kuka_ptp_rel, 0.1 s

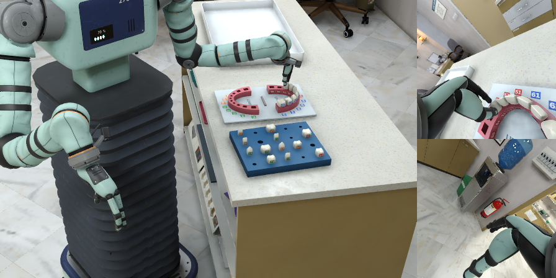R joints 20 23 1 116 57 -115 52, 476 -277 206, -1 0 -100, 100 0 -1, 81, tips 13 -10 103, 18 89 104, 3 90 105. L joints -11 13 47 105 21 -111 103, 135 626 62, 0 0 -100, 43 -90 0, 5, tips 13 -26 105, 13 -51 106, 5 -37 62. Torso joints 319. Base. Camera 1292 -669 999, -64 52 -57, 63 77 0

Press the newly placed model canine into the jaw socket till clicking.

L: GRIP(0.4)
L: SET_thumb({thumb_x 0.8, thumb_y -1.5, thumb_z 0.1})
L: SET_index({index_x 1.0, index_y 1.8, index_z 0.0})
